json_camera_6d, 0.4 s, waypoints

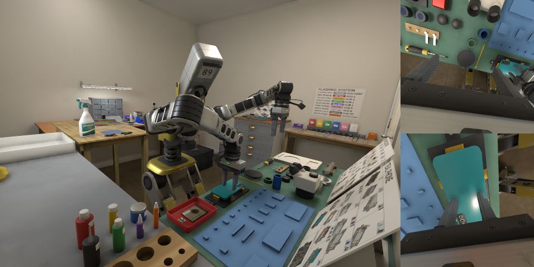R 125 223 813, -6 97 22, -73 -19 66, 40. L 379 -9 918, -6 97 22, -65 13 -75, 110. Base. Camera 430, 6 -97 -22
{"right": {"position": [0.125, 0.223, 0.813], "rotation": [-0.682, 0.125, -0.721, -0.729, -0.193, 0.657], "gripper": 0.040}, "left": {"position": [0.379, -0.009, 0.918], "rotation": [0.758, 0.187, -0.624, -0.649, 0.130, -0.750], "gripper": 0.110}, "base": [0.000, 0.000, 0.000]}

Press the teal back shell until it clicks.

{"right": {"position": [0.125, 0.236, 0.816], "rotation": [-0.682, 0.124, -0.721, -0.729, -0.196, 0.656], "gripper": 0.040}, "left": {"position": [0.380, -0.008, 0.918], "rotation": [0.758, 0.187, -0.624, -0.649, 0.130, -0.750], "gripper": 0.110}, "base": [0.000, 0.000, 0.000]}
